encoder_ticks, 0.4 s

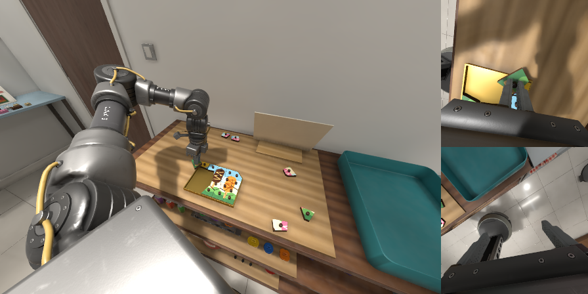R joints -17 138 27 111 -73 43 136, 421 -426 321, 0 0 -100, 0 -100 0, 110. L joints 118 61 -127 118 -80 4 74, 416 460 80, -5 12 -99, 93 37 0, 10. Torso joints 660. Base. Head 41 39. Camera 115 56 567, 59 50 -64, 65 -76 0
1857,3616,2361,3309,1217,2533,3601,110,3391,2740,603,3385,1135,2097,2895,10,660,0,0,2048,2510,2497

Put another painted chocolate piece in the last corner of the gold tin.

1857,3617,2361,3308,1216,2534,3601,110,3428,2737,564,3491,1159,2119,3204,8,660,0,0,2048,2510,2497
